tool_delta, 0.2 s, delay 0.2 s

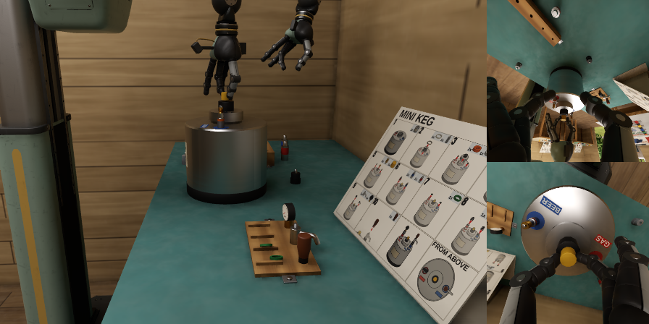R -46 107 1060, -1 100 0, -52 0 86, 20, tips 0 -19 144, 23 79 145, 0 18 146, -23 84 143. L 157 43 1300, -26 91 -32, 76 0 -65, 38, tips 0 29 145, 23 -102 129, 0 -27 147, -23 -103 129. Base. Camera 388, 0 28 96, 100 0 0

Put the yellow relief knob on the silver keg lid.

R501499502500500600485t500514495i500500500m500478491r500500500 L500500500500500500501t500500500i500500500m500500500r500500501 B500500500
